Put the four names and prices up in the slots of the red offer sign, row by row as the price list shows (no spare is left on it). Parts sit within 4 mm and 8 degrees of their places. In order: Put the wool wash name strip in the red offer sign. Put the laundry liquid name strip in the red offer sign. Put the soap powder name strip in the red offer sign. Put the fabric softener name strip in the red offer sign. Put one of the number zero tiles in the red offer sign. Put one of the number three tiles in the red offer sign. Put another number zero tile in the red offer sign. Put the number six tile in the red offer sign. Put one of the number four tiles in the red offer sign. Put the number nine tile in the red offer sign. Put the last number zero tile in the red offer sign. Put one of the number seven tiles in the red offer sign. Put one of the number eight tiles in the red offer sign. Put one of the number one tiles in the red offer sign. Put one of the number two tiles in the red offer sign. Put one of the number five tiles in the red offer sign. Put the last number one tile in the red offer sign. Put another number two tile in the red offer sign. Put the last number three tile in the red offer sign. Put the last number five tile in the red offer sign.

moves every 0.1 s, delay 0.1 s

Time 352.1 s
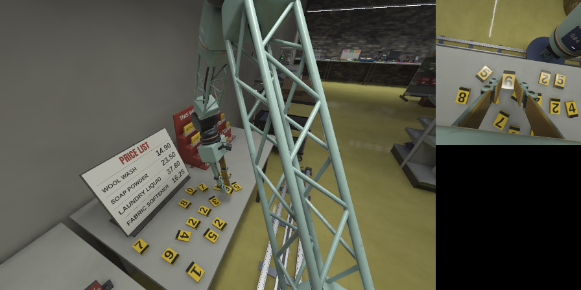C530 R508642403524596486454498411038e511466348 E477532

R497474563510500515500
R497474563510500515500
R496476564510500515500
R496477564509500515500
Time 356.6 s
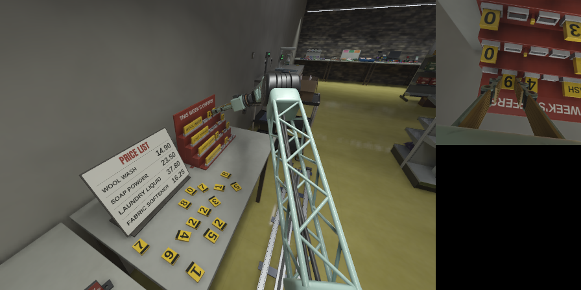C530 R498606556420543541454499411038e556533409 E477532

hold
hold
hold
hold
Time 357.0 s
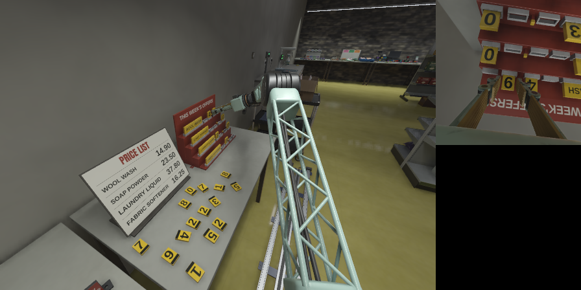C530 R498607556420543541454499411048e556533409 E477532

hold
R501499499
R502498498
R505495496
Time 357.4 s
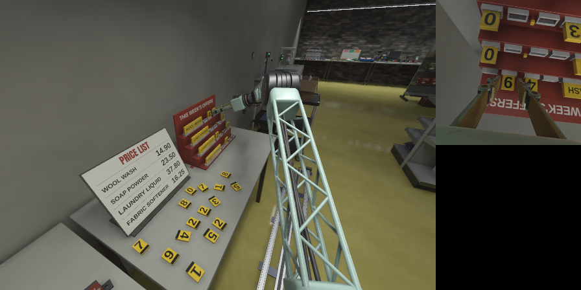C530 R498607555420543541454499411048e556533409 E477532

R509492494
R511490488499500498500
R511491479498500497500
R507494468496500494500
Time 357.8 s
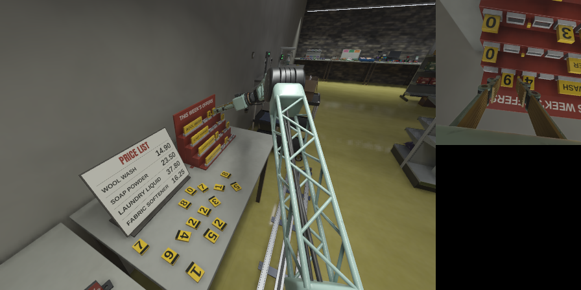C530 R501604553420544542453499412048e557528406 E477532

R504499459495500492500
R497502450493500489500
R493508442491500486500
R488510438490500485500
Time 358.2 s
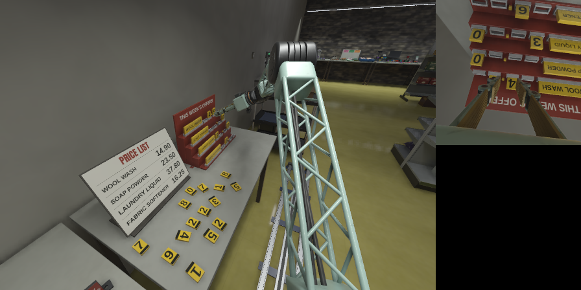C530 R503604534426554540452499413048e556510396 E477532

R488512437490499484500
R486513437489499484500
R485514437489499484500
R483515438489499484500
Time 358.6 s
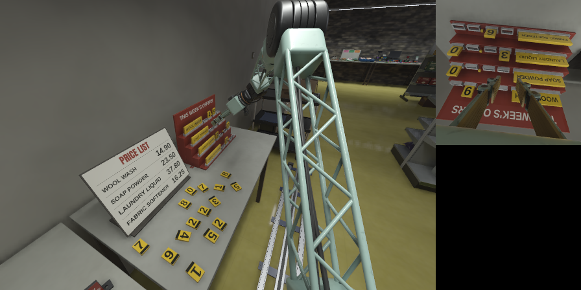C530 R498609508439571534450498414048e547489380 E477532

R483517439489499483500
R481518440489500484500
R480518440489500484500
R479519441489500484500
